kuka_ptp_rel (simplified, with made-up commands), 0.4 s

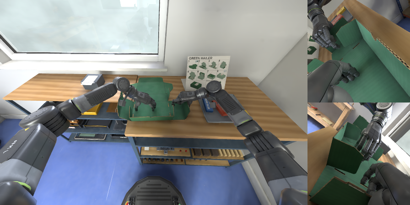R joints 54 35 -40 72 102 -75 -68, 544 -158 18, 3 31 -95, 9 94 31, 40, tips 15 8 113, 15 82 113, 6 43 75, -10 41 66, -21 40 60. L joints 74 30 -74 80 96 -62 -50, 529 54 15, 6 -2 -100, -1 100 -2, 90, tips 17 8 124, 21 -98 125, 4 -97 125, -12 -99 122, -28 -99 105. Torso joints 232. Base. Head 0 42. Camera 122 -2 519, 68 0 -73, 0 -100 0

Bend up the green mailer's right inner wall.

R: PTP_REL {A1 2.96, A2 0.43, A3 -2.27, A4 2.70, A5 -2.82, A6 -0.36, A7 5.29}
R: GRIP(24.9)
R: SET_thumb({thumb_x 1.0, thumb_y 2.4, thumb_z -0.5})
L: PTP_REL {A1 -0.05, A2 0.08, A3 0.03, A4 0.01, A5 0.06, A6 0.01, A7 -0.10}
L: GRIP(87.2)
